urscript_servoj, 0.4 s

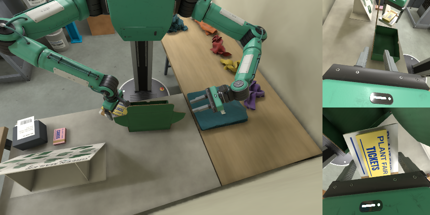R joints 96 39 -117 112 86 -67 11, 515 -172 120, -1 -1 -100, 88 -48 0, 105. L joints 70 59 -78 95 136 -58 -75, 600 212 247, 0 -86 -50, -100 0 -1, 38. Torso joints 674. Base. Camera 957 -41 863, -50 13 -85, 13 99 8
servoj([1.6743, 0.6820, -2.0418, 1.9511, 1.4946, -1.1751, 0.1960]) # right
rq_move(12) # right
servoj([1.2281, 1.0358, -1.3566, 1.6514, 2.3768, -1.0154, -1.3106]) # left
rq_move(166) # left
set_torso([0.674])
set_base([0.000, 0.000, 0.0000])

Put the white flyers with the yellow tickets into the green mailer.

servoj([1.6457, 0.4121, -1.9863, 1.8432, 1.5357, -1.1917, -0.0876]) # right
rq_move(22) # right
servoj([1.2317, 1.0377, -1.3558, 1.6549, 2.3765, -1.0159, -1.3065]) # left
set_torso([0.671])
set_base([0.000, 0.000, 0.0006])
